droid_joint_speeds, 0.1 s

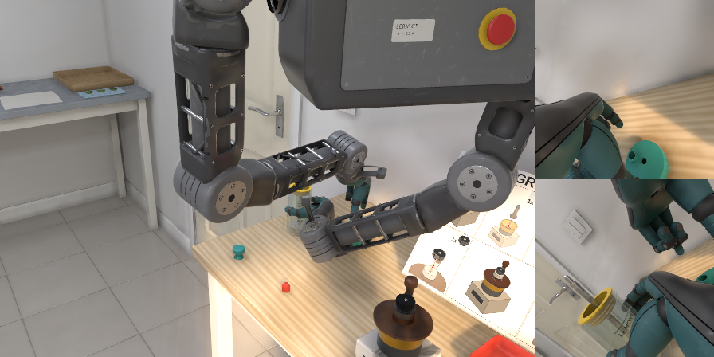R joints -3 -7 -44 55 77 61 22, 447 7 69, 89 39 -24, 40 -92 1, 59, tips 15 10 124, 21 83 125, 4 84 125, -12 85 122. L joints 8 6 -59 90 -5 -54 27, 365 -115 81, -1 -2 -100, -81 59 -1, 60, tips 15 5 125, 15 -98 126, 6 -43 74, -10 -40 66. Torso joints 619. Base. Camera -594 312 635, 89 -19 -41, -20 -98 1

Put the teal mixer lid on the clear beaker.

[0.00, 0.00, 0.00, 0.00, 0.00, 0.00, 0.00, 0.55, 0.000, 0.000, 0.000, 0.000, 0.000, 0.000, 0.000, 0.000, 0.000, 0.000, 0.000, 0.000, -0.01, -0.01, -0.01, -0.02, -0.05, 0.01, 0.02, 0.37, 0.000, 0.000, 0.000, 0.000, 0.000, 0.000, 0.000, 0.000, 0.000, 0.000, 0.000, 0.000, 0.000, 0.000, 0.000, 0.00]
